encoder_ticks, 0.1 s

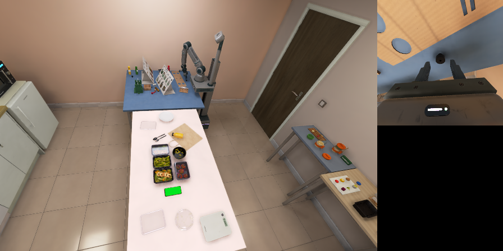R joints 42 41 -13 135 -4 20 -30, 191 -255 50, -30 11 -95, -33 -94 0, 51. Torso joints 593. Base. Camera 877 2085 1430, -25 -65 -72, -97 22 13
2531,2520,1897,3581,1998,2278,1707,51,593,0,0,2048

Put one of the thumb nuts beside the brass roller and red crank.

2541,2548,1904,3575,2004,2253,1708,51,593,0,0,2048
